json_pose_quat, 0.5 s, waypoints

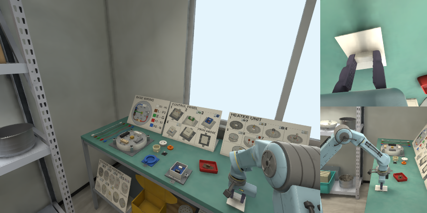R 597 -21 874, 0 0 -100, 38 92 0, 31. Base. Camera 31 204 1473, 93 20 -31, 21 -98 0
{"arm": {"position": [0.597, -0.021, 0.874], "rotation": [0.000, -0.195, -0.981, -0.002], "gripper": 0.031}, "base": [0.000, 0.000, 0.000]}

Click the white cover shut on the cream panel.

{"arm": {"position": [0.604, -0.004, 0.889], "rotation": [-0.002, -0.195, -0.981, 0.001], "gripper": 0.000}, "base": [0.000, 0.000, 0.001]}
